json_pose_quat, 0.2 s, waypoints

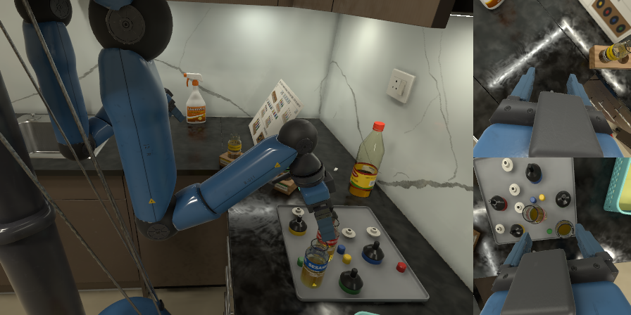R 375 -432 179, 30 -24 -92, -64 -77 -1, 90. L 481 309 185, 61 -1 -79, 0 -100 0, 66. Base. Camera -138 -650 616, 63 61 -48, 71 -70 5
{"right": {"position": [0.375, -0.432, 0.179], "rotation": [0.061, 0.921, -0.337, 0.184], "gripper": 0.090}, "left": {"position": [0.481, 0.309, 0.185], "rotation": [0.002, 0.946, -0.001, 0.323], "gripper": 0.066}, "base": [0.000, 0.000, 0.000]}

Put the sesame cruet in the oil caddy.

{"right": {"position": [0.359, -0.449, 0.173], "rotation": [0.064, 0.920, -0.343, 0.180]}}
